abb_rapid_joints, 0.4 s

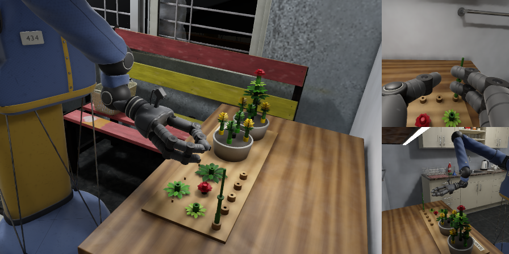R joints 120 13 -135 125 -50 -71 -83, 829 1 170, 96 17 -24, 18 -98 0, 15, tips 0 -19 175, 15 19 177, -15 19 177. Torso joints 589. Base. Camera 1231 -528 571, -56 69 -46, 75 66 8
MoveAbsJ [120.4,12.9,-135.3,125.5,-50.5,-71.2,-83.4], vmax, fine, tool0;
g_MoveTo 15.5;
Set_thumb [0.0,-18.9,174.7];
Set_index [15.2,18.8,176.8];
Set_middle [-15.2,19.4,176.7];
Set_torso [588.9];
Set_base [0.0,0.0,0.0];

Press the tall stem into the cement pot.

MoveAbsJ [121.6,14.4,-146.8,122.9,-16.8,-74.3,-108.8], vmax, fine, tool0;
g_MoveTo 25.8;
Set_thumb [0.0,-24.8,176.3];
Set_index [15.2,23.5,178.0];
Set_middle [-15.2,23.8,177.9];
Set_base [0.0,-0.1,0.0];
